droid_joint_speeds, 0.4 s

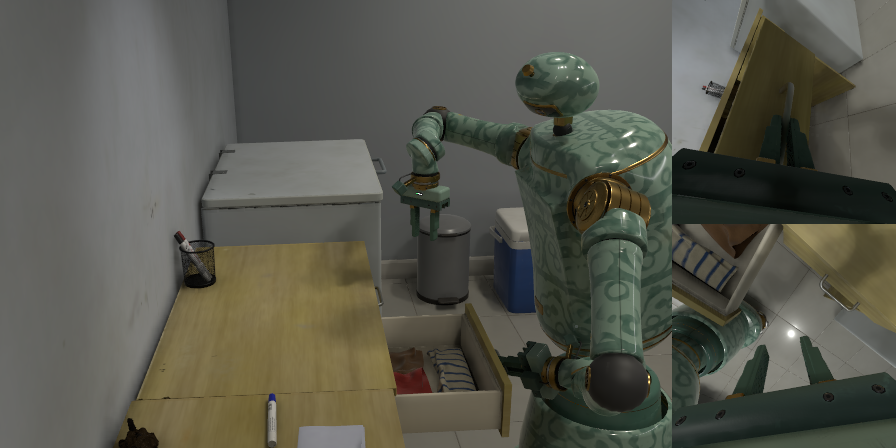R joints 114 56 -93 137 130 -108 66, 388 -205 874, 0 -1 -100, 76 -65 0, 40. L joints 39 54 -115 124 -72 -61 52, 259 82 672, 63 -73 -25, -38 -1 -93, 9. Torso joints 184. Base. Camera 632 1461 1482, -2 -94 -33, -100 3 -3

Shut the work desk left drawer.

[0.01, 0.00, 0.00, 0.00, 0.01, 0.00, 0.00, 0.63, 0.19, 0.01, 0.12, -0.03, 0.10, 0.22, 0.03, 0.96, -0.002, 0.000, 0.000, 0.000]
